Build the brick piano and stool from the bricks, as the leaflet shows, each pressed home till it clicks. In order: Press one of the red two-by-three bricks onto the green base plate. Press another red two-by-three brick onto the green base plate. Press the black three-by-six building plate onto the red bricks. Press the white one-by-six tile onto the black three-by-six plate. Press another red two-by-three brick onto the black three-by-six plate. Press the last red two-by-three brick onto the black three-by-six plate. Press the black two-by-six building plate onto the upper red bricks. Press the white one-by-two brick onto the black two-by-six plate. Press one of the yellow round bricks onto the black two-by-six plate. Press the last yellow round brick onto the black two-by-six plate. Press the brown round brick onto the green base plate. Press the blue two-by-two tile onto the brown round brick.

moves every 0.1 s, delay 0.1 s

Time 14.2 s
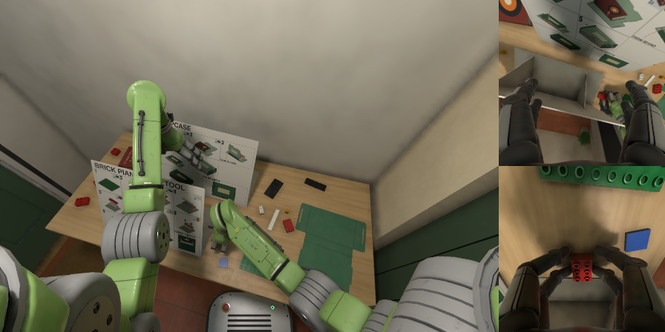C555 R474708311486599503478500403034t518476646i518526646m482524647r482476647e537636255 L441640353500600501600500500126t518574647i518426647m482426647r482574647e447602279 E500555

Rt500508498i500488497m500488497r500512497
Rt500509497i500486496m500487496r500513496
Ri500492498m500489497r500511497
Rt500494502i500507503m500502501r500498501
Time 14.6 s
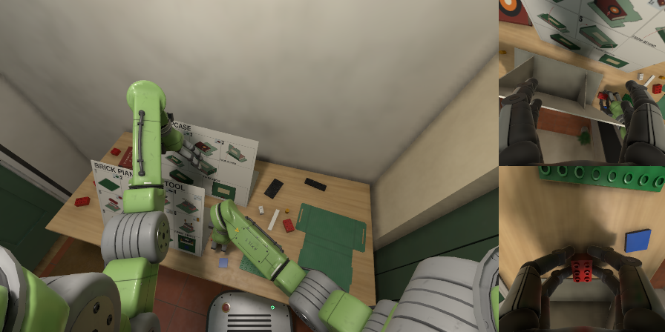C555 R474708311486599503478500403015t518484644i518514643m482521646r482478646e537636255 L441640352500600501600500500126t518574647i518426647m482426647r482574647e447602279 E500555

hold
hold
R501502499i500505501m500501500
Rt500497501i500505501
R500501499i500505501m500499500
